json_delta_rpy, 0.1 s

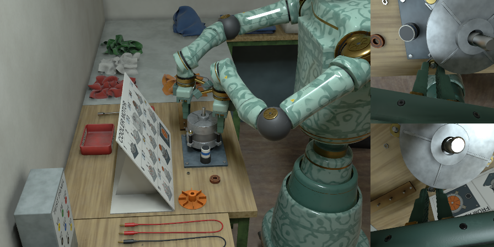R 541 -27 114, -1 1 -100, 27 96 0, 14. L 432 74 115, 1 -1 -100, -27 -96 1, 14. Base. Camera 634 1358 946, -5 -84 -53, -100 7 -1

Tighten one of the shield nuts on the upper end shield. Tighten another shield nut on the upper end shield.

{"right": {"position": {"x": -0.5, "y": -0.8, "z": 0.3}, "rotation": {"roll": 0.5, "pitch": 0.0, "yaw": -3.9}, "grip": 0.06}, "left": {"position": {"x": 0.7, "y": 0.1, "z": -0.5}, "rotation": {"roll": 0.0, "pitch": 0.0, "yaw": -4.4}, "grip": 0.06}}
